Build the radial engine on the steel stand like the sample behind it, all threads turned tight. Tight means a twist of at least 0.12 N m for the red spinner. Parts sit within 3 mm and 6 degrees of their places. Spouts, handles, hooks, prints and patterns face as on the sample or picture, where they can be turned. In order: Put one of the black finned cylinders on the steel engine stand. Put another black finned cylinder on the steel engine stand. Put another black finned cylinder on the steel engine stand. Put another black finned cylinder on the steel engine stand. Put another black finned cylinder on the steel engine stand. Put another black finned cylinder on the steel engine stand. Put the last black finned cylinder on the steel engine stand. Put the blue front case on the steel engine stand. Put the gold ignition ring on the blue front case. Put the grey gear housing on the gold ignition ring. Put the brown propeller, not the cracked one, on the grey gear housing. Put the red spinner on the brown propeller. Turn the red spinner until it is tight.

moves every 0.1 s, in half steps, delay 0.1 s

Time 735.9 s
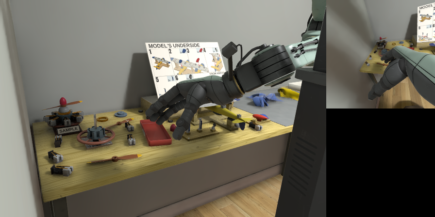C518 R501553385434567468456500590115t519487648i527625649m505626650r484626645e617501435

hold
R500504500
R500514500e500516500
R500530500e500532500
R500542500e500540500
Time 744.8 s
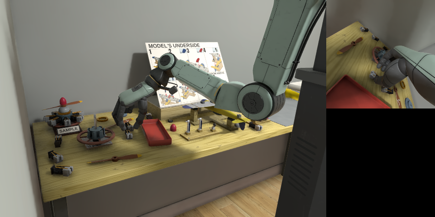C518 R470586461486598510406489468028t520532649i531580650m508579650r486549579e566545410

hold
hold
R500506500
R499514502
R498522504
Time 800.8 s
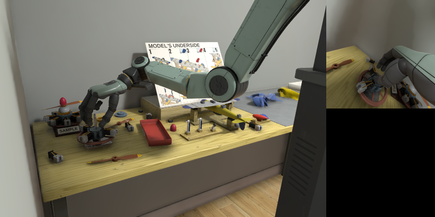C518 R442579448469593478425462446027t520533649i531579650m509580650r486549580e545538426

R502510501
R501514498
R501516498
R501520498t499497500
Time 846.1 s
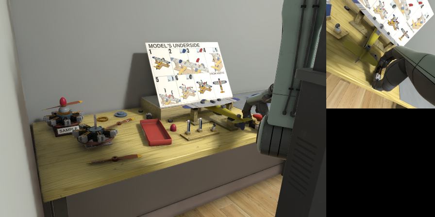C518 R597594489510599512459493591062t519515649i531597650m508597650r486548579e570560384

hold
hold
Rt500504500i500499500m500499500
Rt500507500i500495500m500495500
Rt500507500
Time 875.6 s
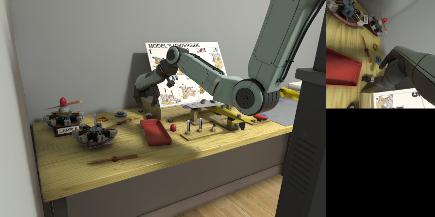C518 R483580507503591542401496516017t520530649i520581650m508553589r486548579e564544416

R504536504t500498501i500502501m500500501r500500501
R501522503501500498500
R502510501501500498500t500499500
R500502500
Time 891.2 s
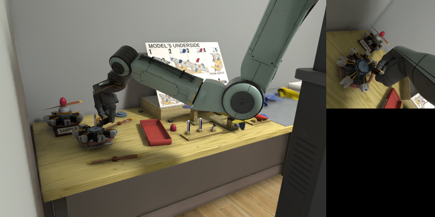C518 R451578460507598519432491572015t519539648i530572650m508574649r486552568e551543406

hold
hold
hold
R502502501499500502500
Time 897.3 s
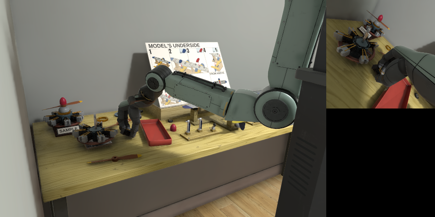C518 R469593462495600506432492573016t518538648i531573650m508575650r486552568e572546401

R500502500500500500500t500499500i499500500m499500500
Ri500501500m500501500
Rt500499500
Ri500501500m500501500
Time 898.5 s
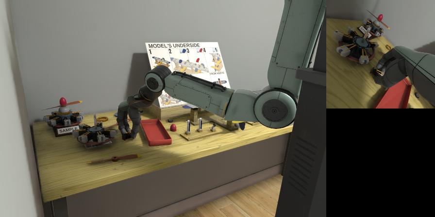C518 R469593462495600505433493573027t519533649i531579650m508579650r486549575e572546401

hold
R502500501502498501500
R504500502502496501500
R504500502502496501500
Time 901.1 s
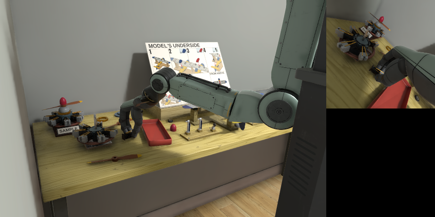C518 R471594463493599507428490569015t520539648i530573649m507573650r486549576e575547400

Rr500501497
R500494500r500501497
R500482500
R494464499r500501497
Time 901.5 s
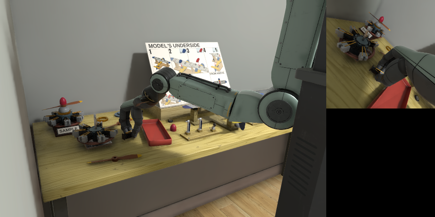C518 R471594463493599507428490569015t519539648i530573649m507573650r486550571e575547400

R484442496502502496500
R462432492506504492500
R435434487511506487500t503536484r500501499
R422452486512508486500
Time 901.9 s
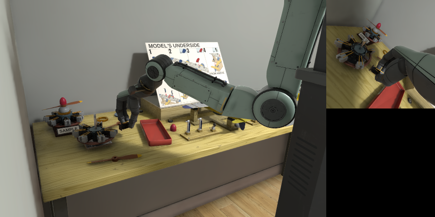C518 R468584463494599509429490570015t519539648i530573649m507573650r486551568e569546402

R425478485512508486500
R447500489510504489500
R474510494504502496500
R494512499
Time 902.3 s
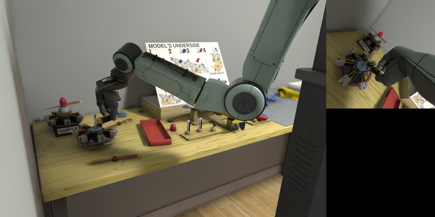C518 R452576460506598519432491573014t519539648i530573649m507573650r486551568e552543406

R500506500
hold
hold
hold
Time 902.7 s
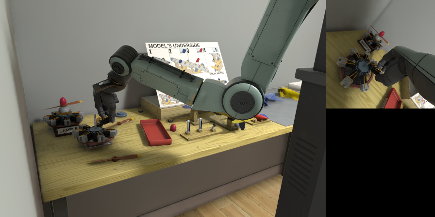C518 R451578460507598519432491573014t519539648i530573649m507573650r486551568e551543406

hold
R499500502500498500500
R499502502500494500500
R500504500500490500500t502535485
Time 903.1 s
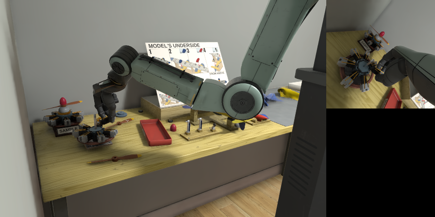C518 R451578460506598519432491572014t519539648i530573649m507573650r486551568e551543406

R500504500499490502500
R500504500499492502500
R502504501500494500500
R502502501500496500500
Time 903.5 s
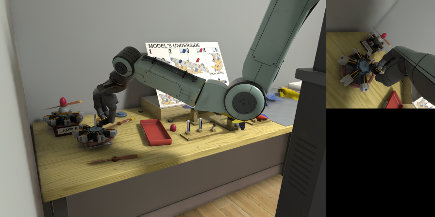C518 R450579460505598519427490568014t519539648i530573649m507573650r486551568e553543406

R500500500
hold
hold
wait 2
R500500500498500499500
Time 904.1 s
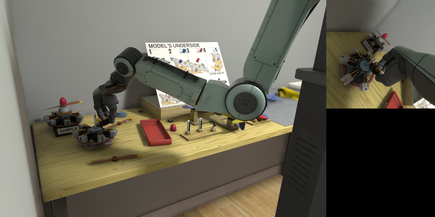C518 R451579460504598519426490566014t519539648i530573649m507573650r486551568e554544406

R501502498
R501508498
R500512500501500498500
R500510500504500497500
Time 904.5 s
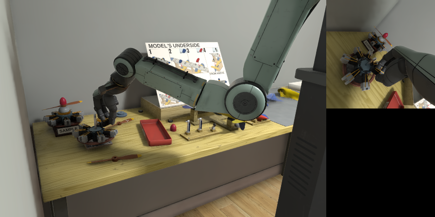C518 R451580460504598518426491566014t519539648i530573649m507573650r486551568e554544406

R500510500504500496500
R500516500505500494500
R500518500
R503520499502500496500
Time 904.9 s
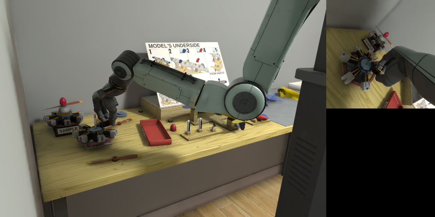C518 R451581460507597521426491566014t518539648i529573649m507573650r486551568e553543406

R503524499
R501526498t502535485m500480489
R501524498
R501520498
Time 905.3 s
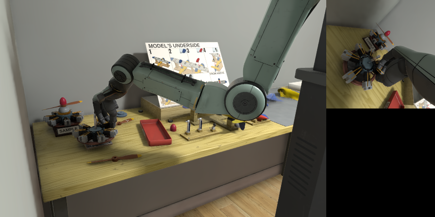C518 R451584461508597522426491566015t518539648i529573649m506573651r486551568e553543406

R501518498502500496500
R501518498
R501522498
R502526496
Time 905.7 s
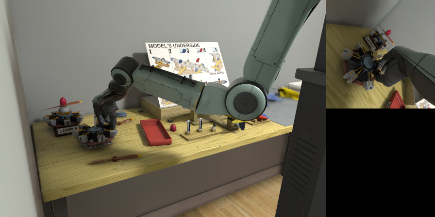C518 R451586461508597523426490567015t517539648i529573649m506573650r486551568e553543406

R504528497496498500500t506537485m500481491
R504526500490498506500
R504522500489500508500
R502516501491500504500
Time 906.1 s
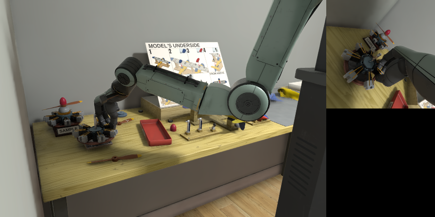C518 R451586461504598519426490567015t518539648i529573649m506573650r486551568e555544406

R500510500494498504500
R500508500496498504500
hold
hold
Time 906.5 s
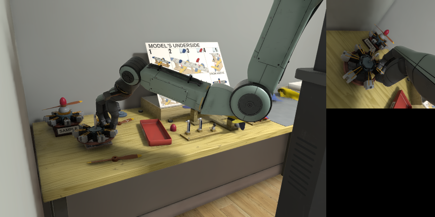C518 R451586461499599514427490567015t518539648i529573649m506573650r486551568e557544406

hold
R497502501500500500500
hold
hold
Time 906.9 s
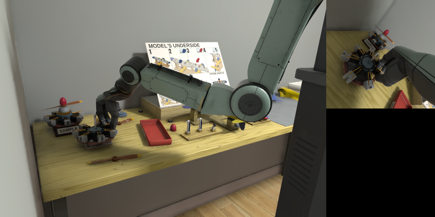C518 R451586461499599514427490568015t518539648i529573649m506573650r486551568e557544406

hold
R500500500
hold
hold
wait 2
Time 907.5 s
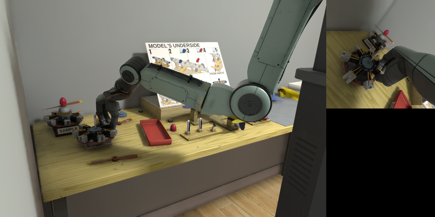C518 R451586461499599514427490567015t519539648i529573649m506573650r486551568e557544406

Rt502519494i499491498m501490496
Rt499500500i500499500m500499500
Rt500499500i500501500m499500500
Rm499501500
R500502500t500500499i500501499
Ri500501500m500501500
Rt500496500i500505500m500505499r500500501
Rt501495500i500507500m501506499r500498505
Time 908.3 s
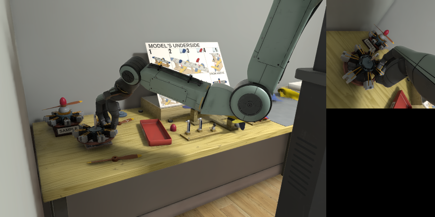C518 R451586461499599514427490567020t518536648i530576649m506575651r486551568e557544406

Rt501496500i501505500m502504499r500499506
Rt501499500i501501501m502501500r500499506
Rt500501500m501499500r500499506
Rr500498505
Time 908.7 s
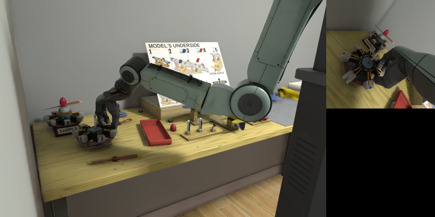C518 R451586461499599514427490567029t519532648i530581649m508580650r486550574e557544406

R500498500r500499504
R499492497i501500500
R497482496502500501500
R491470496505502507500i500499500
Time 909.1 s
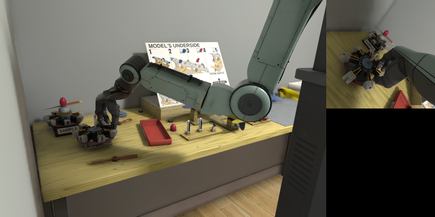C518 R451585460498599514427489567028t519533648i531580650m508579650r486548579e557544406

R480466495509504518500
R472474493513506524500
R471484490512508526500
R474492489511506523500
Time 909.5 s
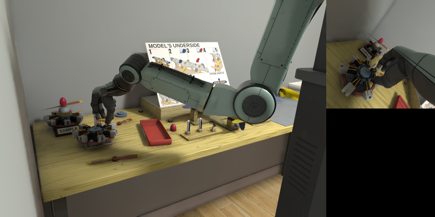C518 R447579460488597520431477568027t519533648i531580650m508579650r486548580e559545404

R481498493509504518500
R490502497505502512500
R496502498
R498500499501500503500
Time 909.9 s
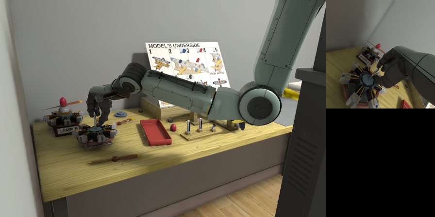C518 R442578458475593527437463569027t519533648i531579650m508579650r486548580e561545403

hold
hold
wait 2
R502504501
R502508501
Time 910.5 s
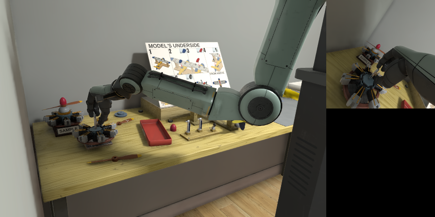C518 R442578458474593528438462569027t519533648i531579650m508579650r486548580e561545403

R502510501
R503510499
R503510499
R503512499
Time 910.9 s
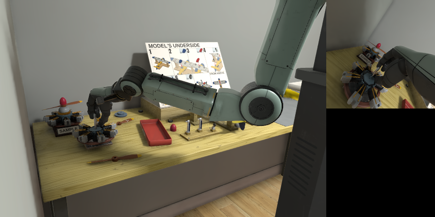C518 R442579458474593528438462569026t519534648i531579650m508579650r486548580e561545403

R502516501t500498501
R502518501
R502522501t500495502
R501524503
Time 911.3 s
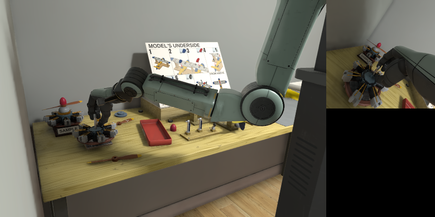C518 R442580458474593528438462569022t520538647i531579650m508579650r486548580e562545403

R501526503t499491503
R503526504t499488503
Rt499486503
Rt499484503
R501518503t498482503
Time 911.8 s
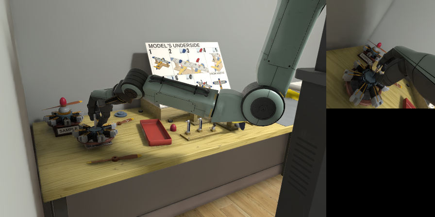C518 R442581458474592528438462569019t520541647i531579650m508579650r486548580e562545403

R500512504t498481503
R498498504t498480503
R499486502t498480503
R500484500501500498500t498483502
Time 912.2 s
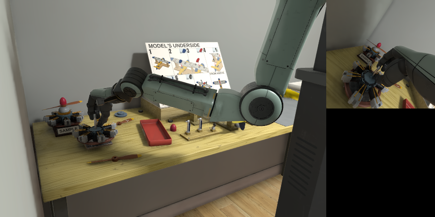C518 R442580458474593527438462569025t520535648i531579650m508579650r486548580e561545403

R500488500
R499492502t500503500
Rt501512499
Rt501512498
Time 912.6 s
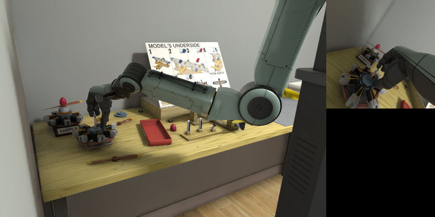C518 R442577459475593528438463569040t518520650i531579650m508579650r486548580e561545403

Rt501508499
hold
hold
R500502500
R501506498
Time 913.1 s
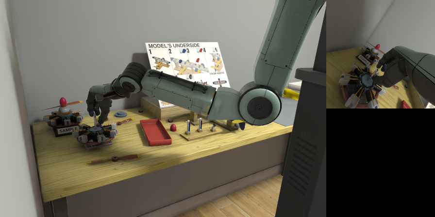C518 R442577459475593528438463569027t520533649i531579650m508579650r486548580e561545403

R501510498
R501510498
R503510499
R503512499
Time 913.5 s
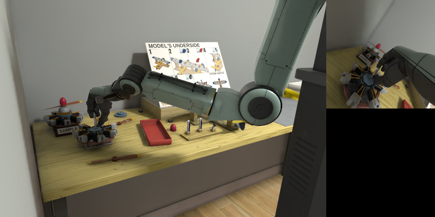C518 R442578458475593528438463569027t520533649i531579650m508579650r486548580e561545403

R500512500
R502514501t499499500
R502518501
R502522501
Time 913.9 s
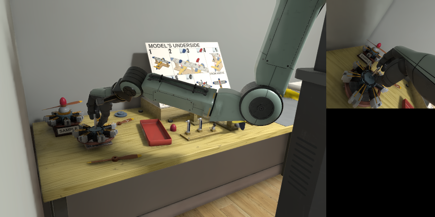C518 R442580458475593528438462569025t520535649i531579650m508579650r486548580e561545403

R502524501t499495501
R502526501t499492501
R504528502t499490502
R503528504t499487503
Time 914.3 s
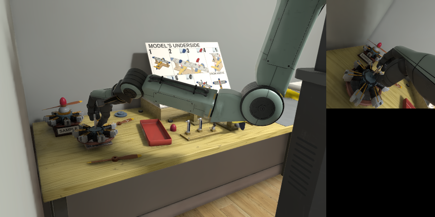C518 R442581458474593528438462569020t519541647i531579650m508579650r486548580e562545403

R502528505t500485503
R502526505t500483504
R500520504t500482504
R500512504t500480504
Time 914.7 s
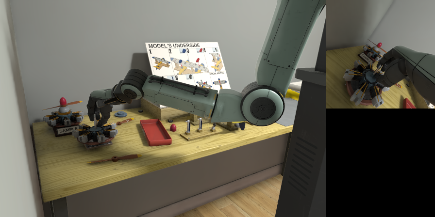C518 R442581458474593528438462568019t520541646i531579650m508579650r486548580e562545403

R500498504t499480504
R498484504t499480503
R499480502t499482502
R500484500t499490501
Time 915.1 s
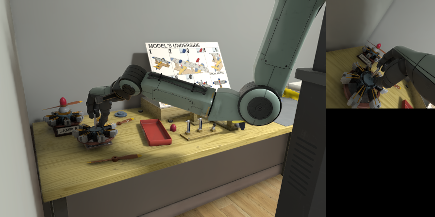C518 R441578458475593528438463569036t519524650i531579650m508579650r486548580e561545403

R498490499t500505500
Rt500513499
Rt500513498
hold
